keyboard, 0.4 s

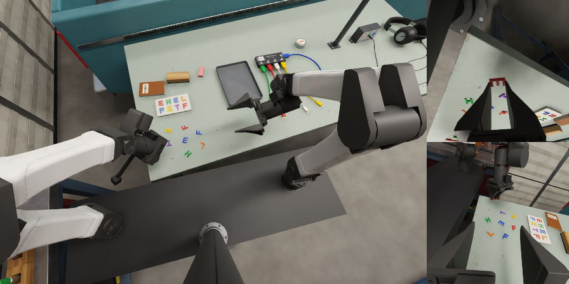R 66 492 283, -91 37 -21, -29 -18 94, 75. L -221 644 202, 19 94 27, -83 0 56, 24. Camera 682, 0 92 39, 100 0 0

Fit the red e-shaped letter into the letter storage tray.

L> a3 r17 w71 e14 l3 x10
